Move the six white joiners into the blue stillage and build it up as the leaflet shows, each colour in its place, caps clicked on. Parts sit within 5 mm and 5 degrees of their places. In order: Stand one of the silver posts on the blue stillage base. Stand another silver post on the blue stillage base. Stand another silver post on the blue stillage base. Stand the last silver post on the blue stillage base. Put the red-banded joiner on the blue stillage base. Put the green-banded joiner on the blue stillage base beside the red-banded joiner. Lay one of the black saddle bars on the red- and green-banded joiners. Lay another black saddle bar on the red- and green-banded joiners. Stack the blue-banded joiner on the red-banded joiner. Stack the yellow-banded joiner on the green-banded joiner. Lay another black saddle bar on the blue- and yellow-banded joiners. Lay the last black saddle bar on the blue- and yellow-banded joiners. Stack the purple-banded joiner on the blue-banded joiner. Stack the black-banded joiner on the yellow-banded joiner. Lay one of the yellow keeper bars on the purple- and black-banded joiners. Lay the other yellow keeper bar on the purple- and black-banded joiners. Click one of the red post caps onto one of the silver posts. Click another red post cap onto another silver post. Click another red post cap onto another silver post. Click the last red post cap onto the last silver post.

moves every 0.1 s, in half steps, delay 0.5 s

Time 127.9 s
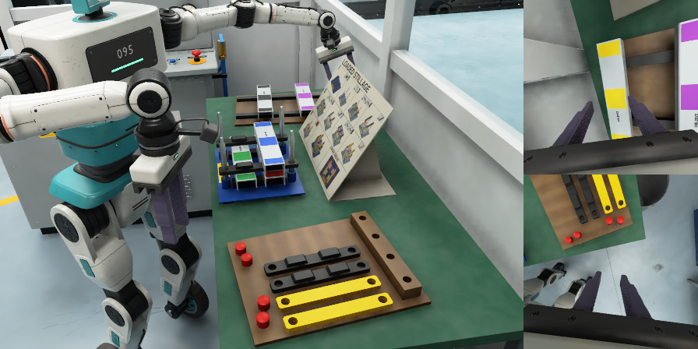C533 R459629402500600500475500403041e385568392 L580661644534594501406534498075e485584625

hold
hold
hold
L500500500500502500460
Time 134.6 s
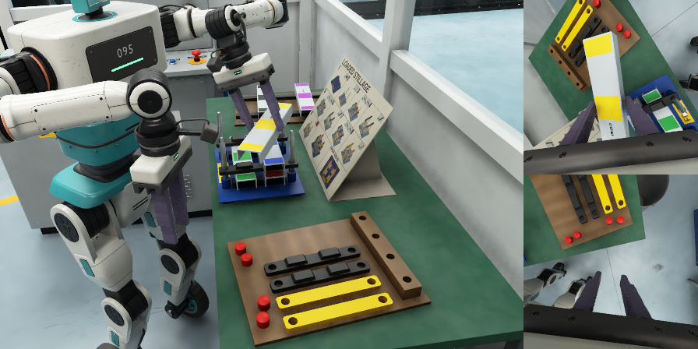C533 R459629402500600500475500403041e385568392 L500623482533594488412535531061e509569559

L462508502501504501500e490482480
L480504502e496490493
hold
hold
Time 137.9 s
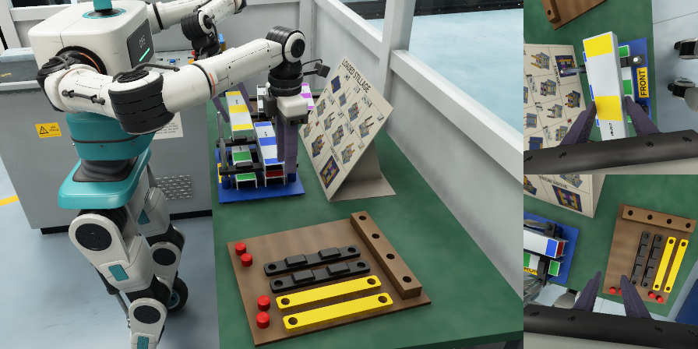C533 R512629455500600500529500404041e454568409 L483633528534594504407534489061e479568598

L499536499
L500524500
L500514500
L500510500
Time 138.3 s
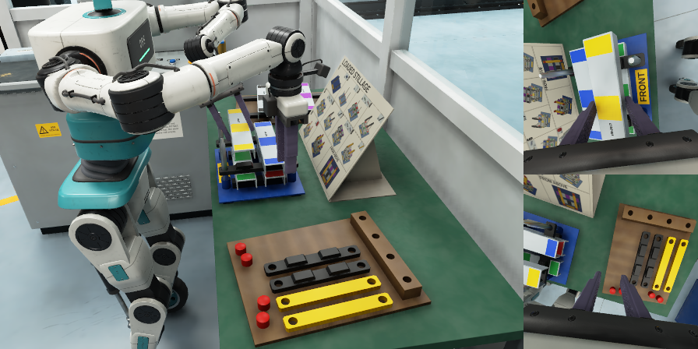C533 R512629455500600500529500404041e454568409 L484649528534594504407534489061e480577597

hold
hold
L499502501500500500511
hold
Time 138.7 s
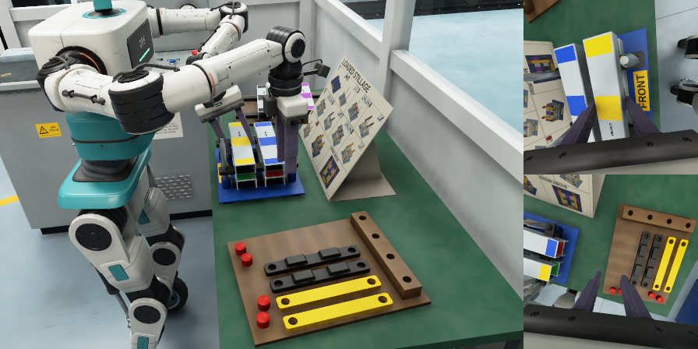C533 R512629455500600500529500404041e454568409 L484658528534594504407534489061e480582597

hold
L500500500
R501502499500500500496 L500496500
R505512490 L500480500
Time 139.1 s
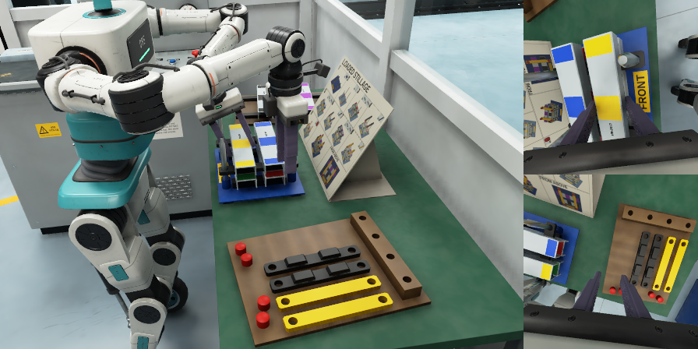C533 R512629455500600500529500404041e454568409 L484659528534594504407534489061e480583596

R510526481e497506497 L501460499e500472503
R515542468500502500500e496518493 L504440499e500458508
R521552457 L512428505500500503500
R525562450500504500500 L541434519500502506500
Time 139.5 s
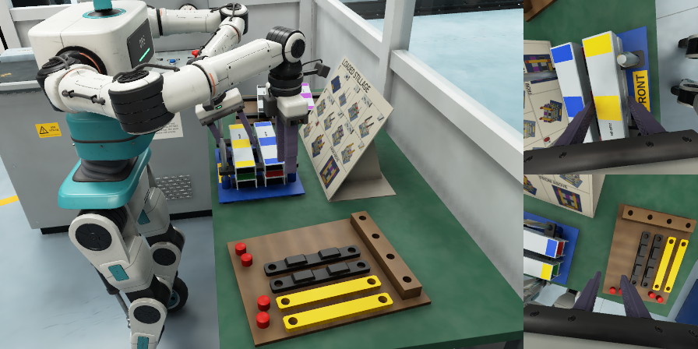C533 R512629455500600500529500404041e454568409 L484660528534594504407534489072e480583596

R527570446 L568446534500502508500
R530572446499504499500 L581456546500502508500
R529572445 L582462556500504508500
R524564452 L577466562500504508500
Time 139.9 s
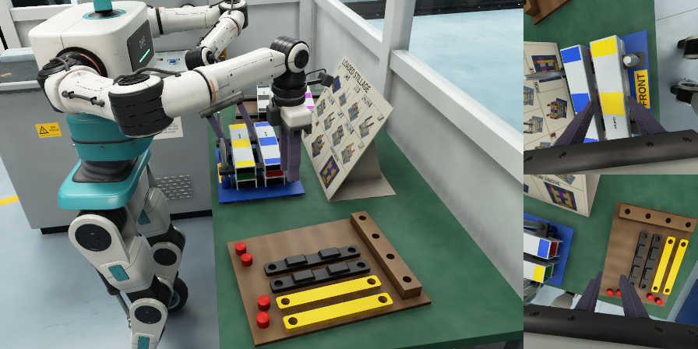C533 R514635451500600500528500404037e453571408 L484652528534594504407534489072e480578597

R521552460500502500500 L574470568500502508500
R517538471 L569474575500502508500
R511526479 L565478582500502508500
R506512489 L559486587500502508500e478494538
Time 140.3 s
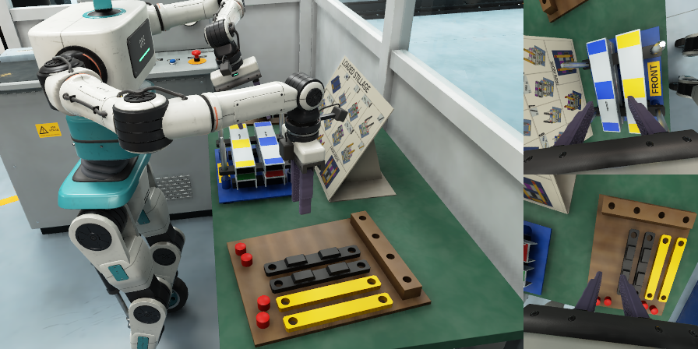C533 R520649440500600500526500403037e453577407 L496639535529596503405529490072e477572608

R502504496 L554494591501502507500
L549498593501502507500
L543500596501502507500
L538498600500502506500
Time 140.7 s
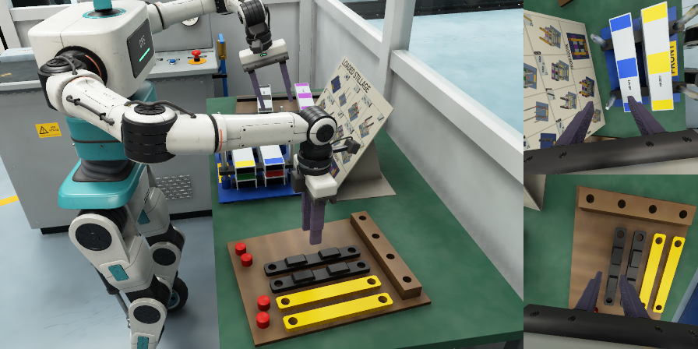C533 R525661431499600501524501403037e455582408 L513632549522598502403522492072e472571619

L532498602500502506500
L525500603501502507500
L521500605501502507500e483496520
L517498606500502506500
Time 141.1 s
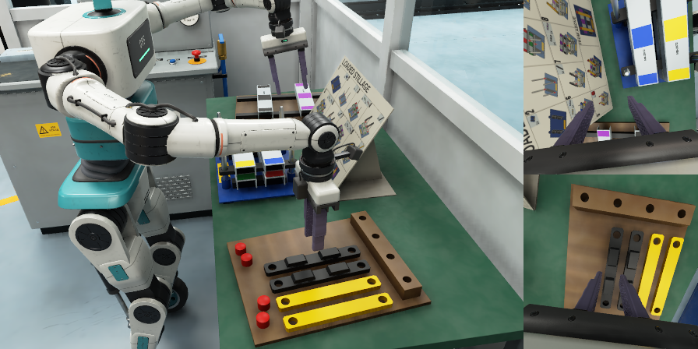C533 R526663430499600500524500403037e455583409 L524630569515599501401515494072e468571627

L512496607501502504500
L507500607503502506500
L503500605501502507500
L498498593501502504500
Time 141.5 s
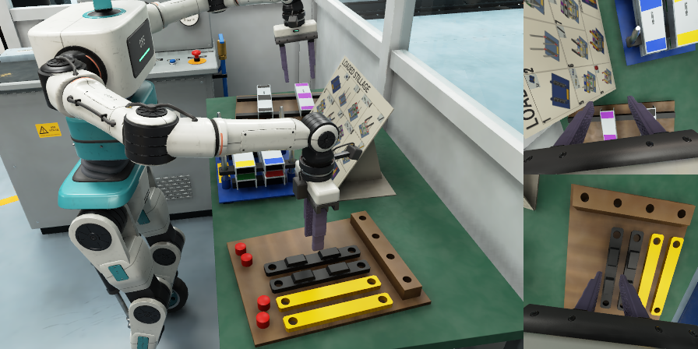C533 R526663430500600500524500403037e455583408 L531630591509600500401509496072e464573633

L496498579501502504500
L495498558
L496500538501500501500
L497500521
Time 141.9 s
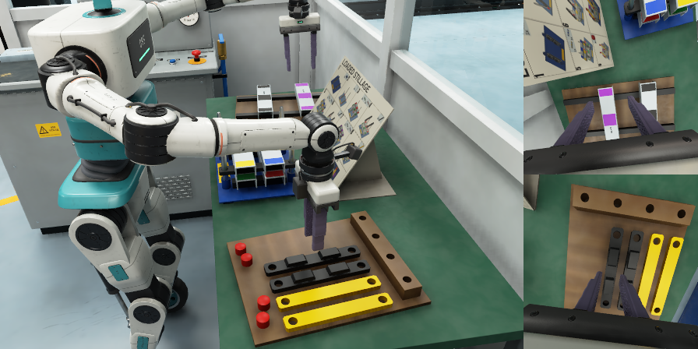C533 R526663430500600500524500403037e455583408 L534630615504600500400504497072e460573637

hold
hold
hold
hold
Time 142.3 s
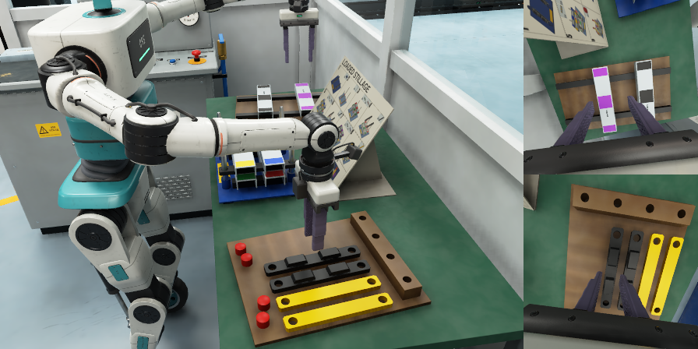C533 R526663430500600500524500403037e455583408 L533629632500600499400500499072e459573638

hold
L501500499
hold
hold
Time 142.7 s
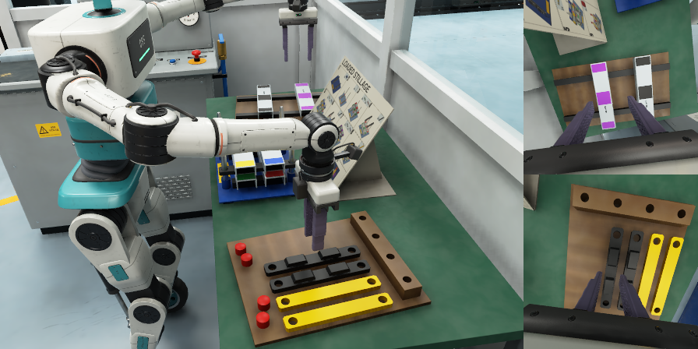C533 R526663430500600500524500403037e455583408 L533629635500600500400500499072e459573639

hold
R500512500
R499528499499502499500
R499542499
R499550499
R500548500
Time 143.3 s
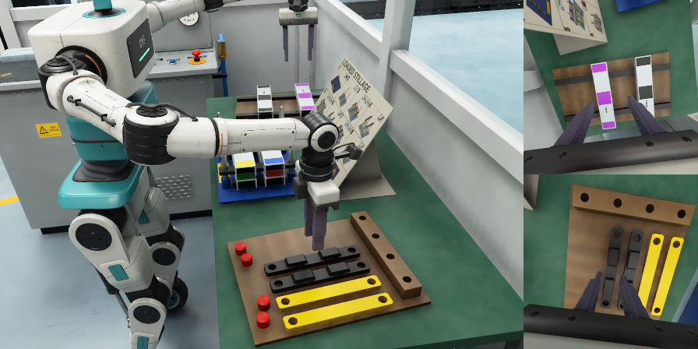C533 R526663430500600500524500403037e455583408 L533629635500600500400500499072e459573638

R500540500
R500526500
R500518500
hold
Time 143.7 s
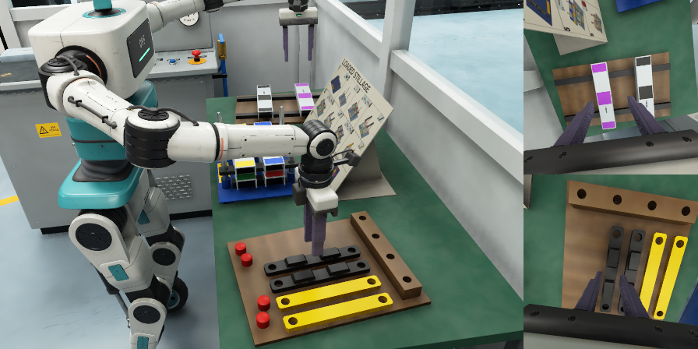C533 R525668429500600500523500403037e455585409 L533629635500600500400500499072e459573638

hold
R500500500500500500463
hold
hold
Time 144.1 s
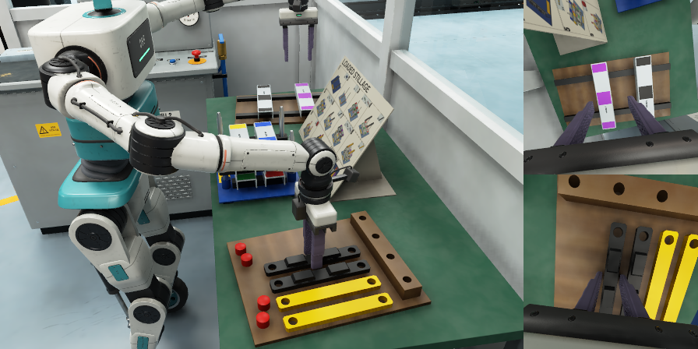C533 R525677429500600500523500403037e456589410 L533629635500600500400500499072e459573638

hold
hold
hold
R500498500
R500486500
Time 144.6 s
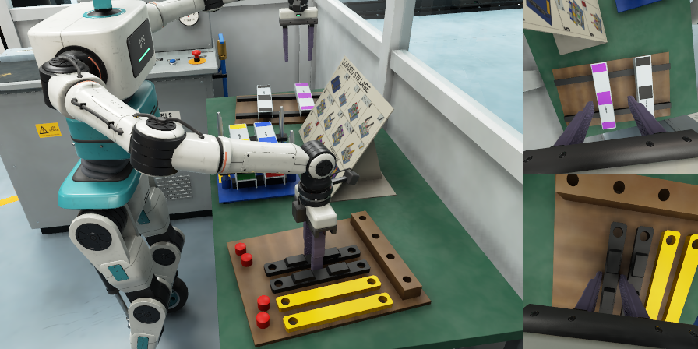C533 R526678429500600500523500403037e456590410 L533629635500600500400500499072e459573638

R500472500
R500454500
R500444500
R500460500
hold
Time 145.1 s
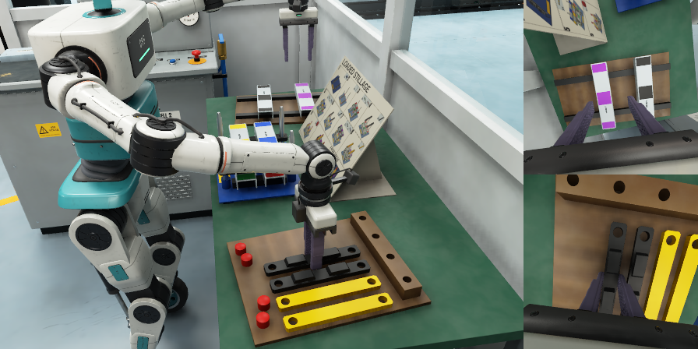C533 R525678429500600500524500403029e456590410 L533629635500600500400500498072e459573638

hold
R500500500
R499498501
R495490515
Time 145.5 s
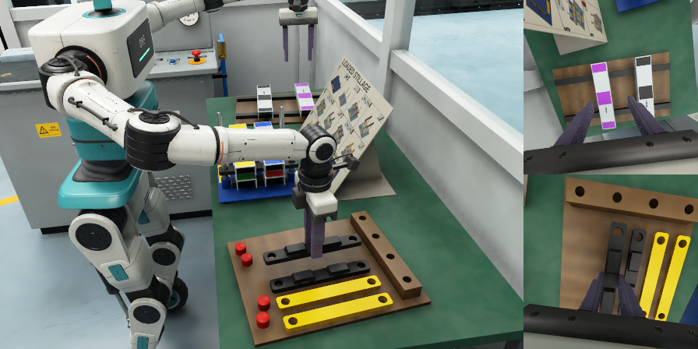C533 R526668429501600500523500403029e455586409 L533629635500600500400500499072e459573638

R491482532e499484499
R486474550 Le501492499
R482466564501502501500
R477460577
R477456585501502501500
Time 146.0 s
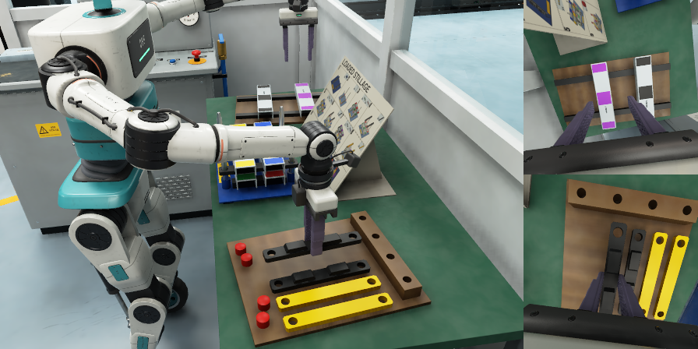C533 R525668430500600500523500403029e455585409 L533629635500600500400500499072e459573638

R474456588501504501500
R474454588
R474454588500502500500
R474454588500502500500e525474531
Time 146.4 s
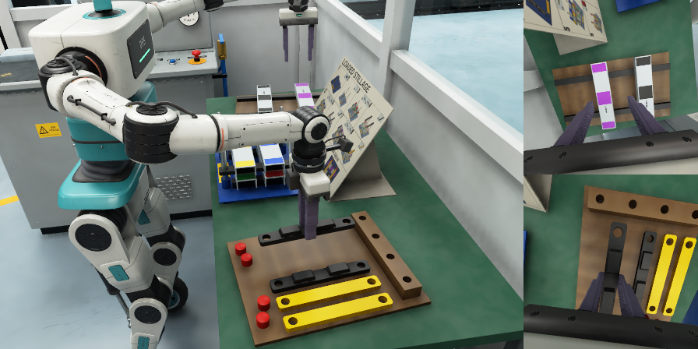C533 R522662440500600500523500403029e455582409 L533629635500600500400500499072e459572638

R475456589e525474534
R474454588501502501500e526476538
R474456588501504501500e527474545
R477454588e526474547
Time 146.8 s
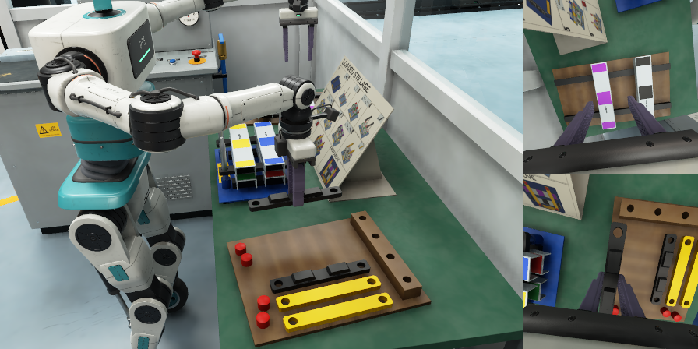C533 R517653458500600500521500402029e458578412 L533629635500600500400500499072e459572638

R474456588500502500500e528476555
R475458589500502500500
R474472591500502500500
R472486595501504501500
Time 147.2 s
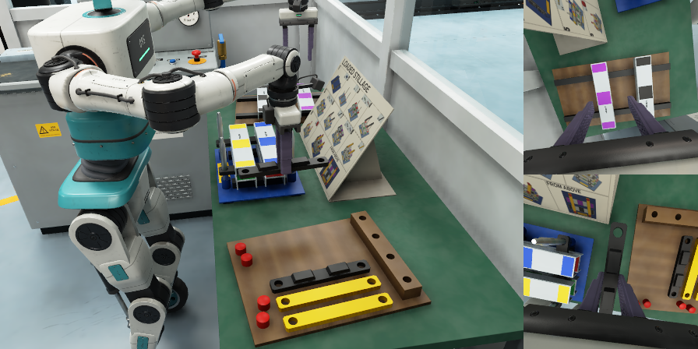C533 R511643478500600500519500402029e464573419 L533630635500600500400500498072e459572638

R472496598
R473498599501502499500
R472500598501502499500
R472500595501502499500
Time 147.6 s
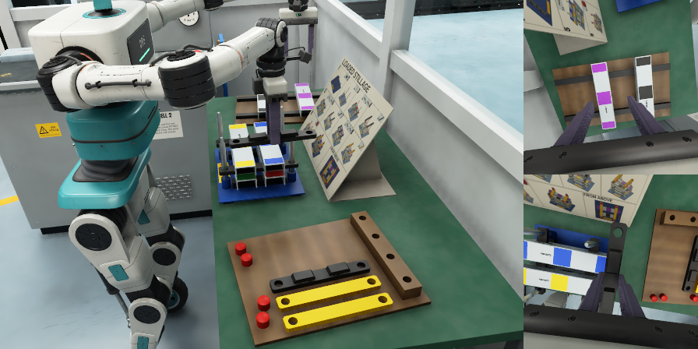C533 R506633497500600500517500401029e469567431 L533629635500600500400500499072e459572638

R475500586500504500500
R479498572
R486498553
R491498535
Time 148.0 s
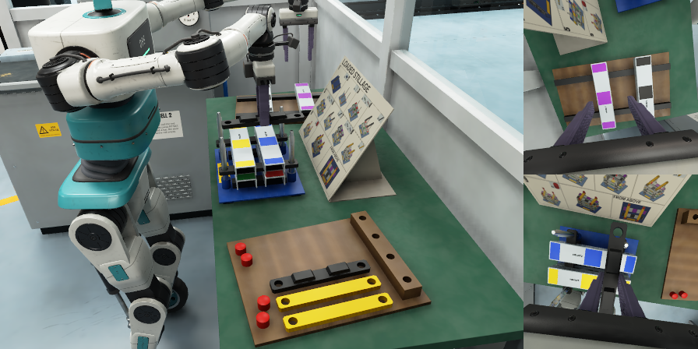C533 R499631518500600500515500401029e475565447 L533629635500600500400500499072e459572638

R495500518
R498500507
hold
hold
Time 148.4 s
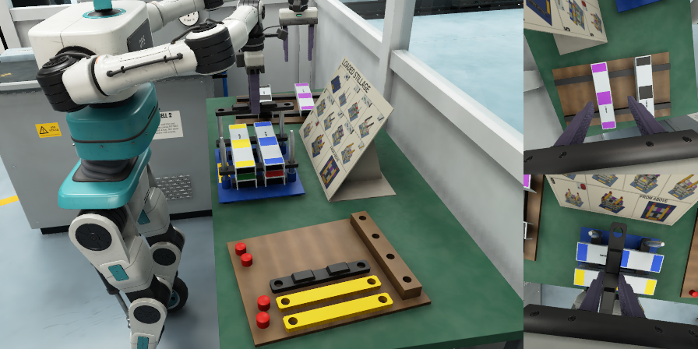C533 R494631537499600499512499401029e476565464 L533629635500600500400500499072e459572638

R498500510
R495502521
R491506529
R493508531501500499500
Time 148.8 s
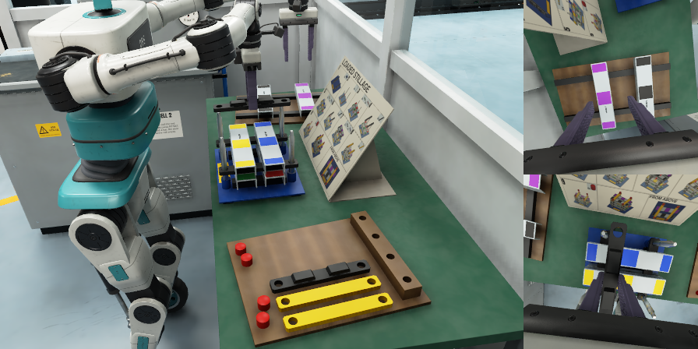C533 R492631542500600500512500401029e476565469 L533629635500600500400500499072e459572638

R495510521
R497512511
R498512504
R501512501
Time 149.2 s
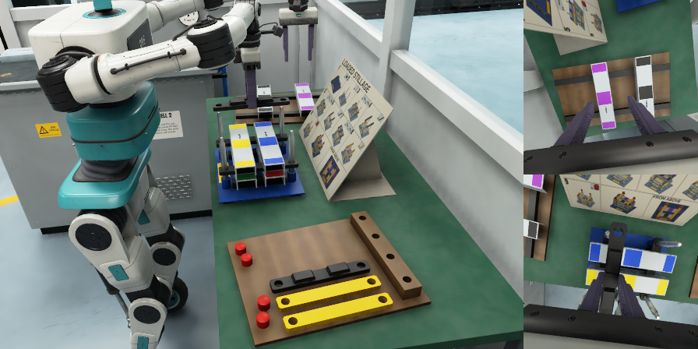C533 R492632545500600500513500401029e476565471 L533629635500600500400500499072e459572638

R500514500
R500514500
R500516500
R500520500
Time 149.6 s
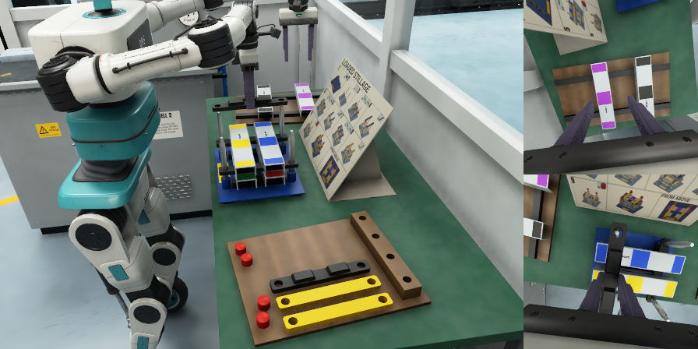C533 R491634549500600500513500401029e475566475 L533629635500600500400500499072e459572638

R500526500
R500532500
R500544500
R500552500
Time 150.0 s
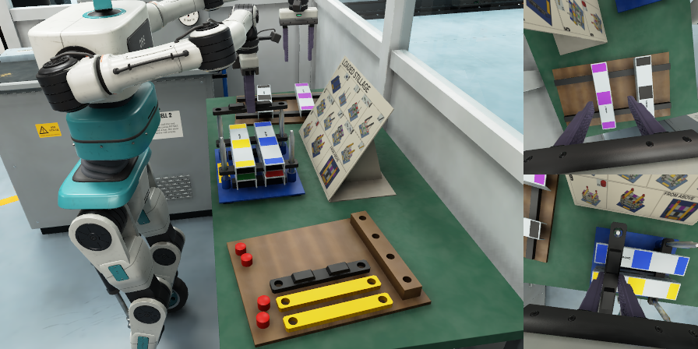C533 R491637549500600500513500401029e476568475 L533629635500600500400500499072e459572638

R500544500
R500530500
R500518500
R500510500
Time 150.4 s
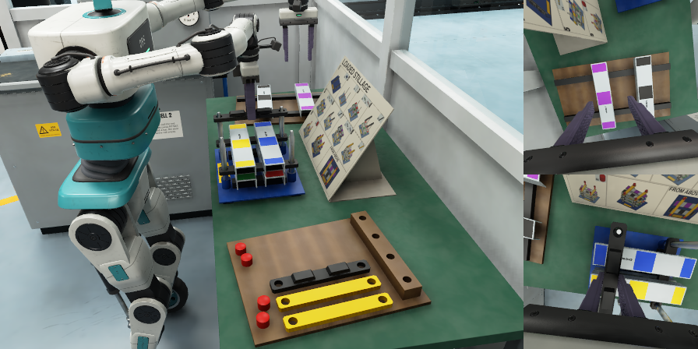C533 R491644549500600500513500401029e476571475 L533629635500600500400500499072e459572638

R500504500
hold
hold
R500500500500500500512
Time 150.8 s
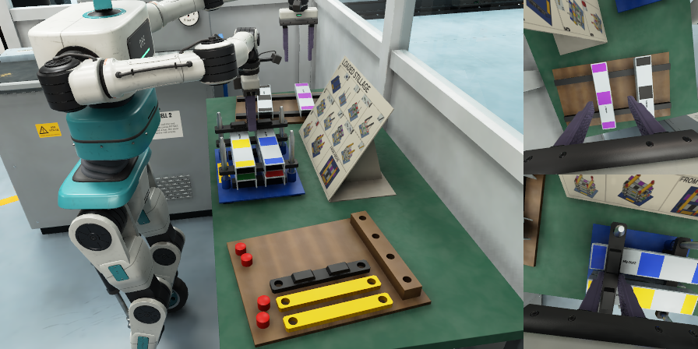C533 R491653549500600500513500401029e477575475 L533629635500600500400500499072e459572638

hold
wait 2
R499496501
R500480500
R500464494500500500496
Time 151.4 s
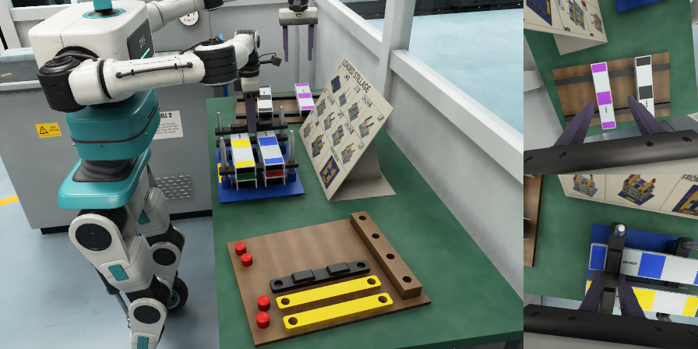C533 R491654549500600500513500401029e477576476 L533629635500600500400500499072e459572638

R506454476
R514456453
R521474425500498500500
R527496404
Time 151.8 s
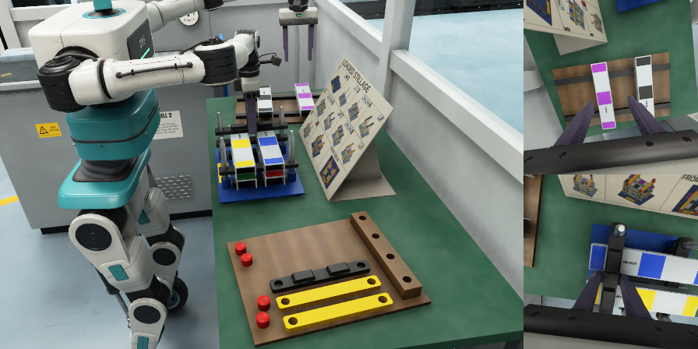C533 R491653549500600500513500401041e477576476 L533629635500600500400500499072e459572638

R530510395499498501500
R529514394499496501500
R529512394
R530512395499498501500
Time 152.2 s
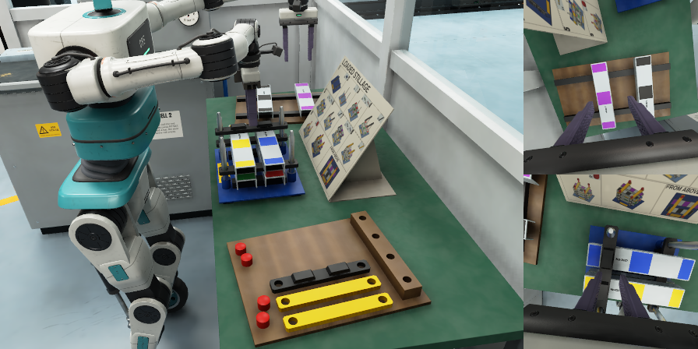C533 R492645544501600500513500401037e477571470 L533629635500600500400500499072e459572638

R530512395499498501500
R530512395e472500426
R529512397499498501500
R529512397500496500500
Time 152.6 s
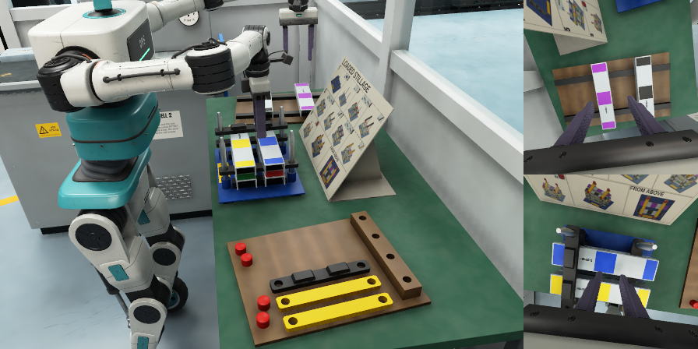C533 R498645522501600501515501401037e476572450 L533629635500600500400500499072e459572638

R530516395
R530520395499498499500
R530522395497498500500
R529520397499496501500
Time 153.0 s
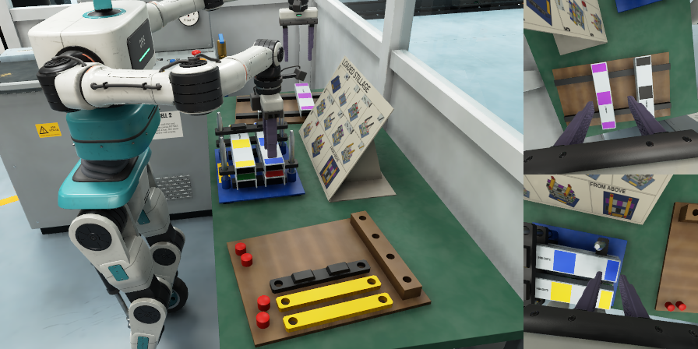C533 R505648499500600500516500401037e471573432 L533629635500600500400500499072e459572638

R529518397
R529520397499498499500
R529522397499498499500
R530520395
